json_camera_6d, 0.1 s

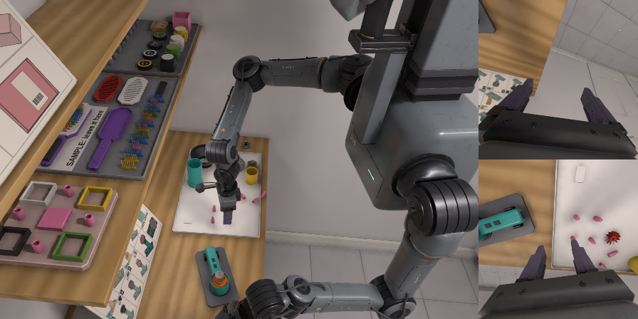R -47 192 1372, -4 74 67, -20 -67 72, 50. L -49 449 947, -50 71 49, 13 63 -77, 94. Base. Camera 1175, 4 -74 -67
{"right": {"position": [-0.047, 0.192, 1.372], "rotation": [-0.979, 0.103, -0.177, -0.200, -0.667, 0.717], "gripper": 0.050}, "left": {"position": [-0.049, 0.449, 0.947], "rotation": [0.856, 0.317, 0.409, 0.135, 0.626, -0.768], "gripper": 0.094}, "base": [0.000, 0.000, 0.000]}

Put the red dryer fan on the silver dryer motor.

{"right": {"position": [-0.044, 0.163, 1.419], "rotation": [-0.980, 0.099, -0.172, -0.193, -0.668, 0.718], "gripper": 0.050}, "left": {"position": [-0.049, 0.449, 0.947], "rotation": [0.856, 0.317, 0.409, 0.135, 0.625, -0.769], "gripper": 0.094}, "base": [0.000, 0.000, 0.000]}
